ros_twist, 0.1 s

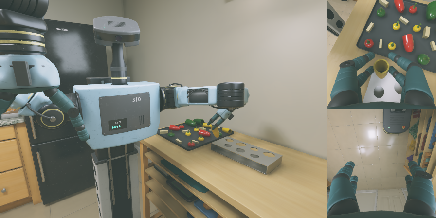R 382 -250 1219, 0 0 -100, 0 100 0, 112, tips 19 -66 131, 19 66 131, -19 66 131, -19 -66 131. L 74 532 1007, -56 -21 -80, -35 94 0, 27, tips 19 21 131, 19 -22 131, -19 -23 131, -19 23 131. Base. Camera 717 -216 1330, -82 52 -23, 54 84 -1

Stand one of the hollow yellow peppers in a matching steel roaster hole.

right_twist: {linear: {x: 0.000, y: 0.000, z: 0.000}, angular: {x: 0.00, y: 0.00, z: 0.00}}
right_gripper: {position: 0.112}
right_thumb: {thumb_x: 0.000, thumb_y: 0.000, thumb_z: 0.000}
right_index: {index_x: 0.000, index_y: 0.000, index_z: 0.000}
right_middle: {middle_x: 0.000, middle_y: 0.000, middle_z: 0.000}
right_ring: {ring_x: 0.000, ring_y: 0.000, ring_z: 0.000}
left_twist: {linear: {x: 0.133, y: 0.045, z: -0.016}, angular: {x: -0.09, y: 0.25, z: 0.02}}
left_gripper: {position: 0.028}
left_thumb: {thumb_x: 0.000, thumb_y: 0.000, thumb_z: 0.000}
left_index: {index_x: 0.000, index_y: 0.000, index_z: 0.000}
left_middle: {middle_x: 0.000, middle_y: 0.000, middle_z: 0.000}
left_ring: {ring_x: 0.000, ring_y: -0.009, ring_z: -0.007}
cmd_vel: {linear: {x: 0.000, y: 0.000}, angular: {z: 0.00}}
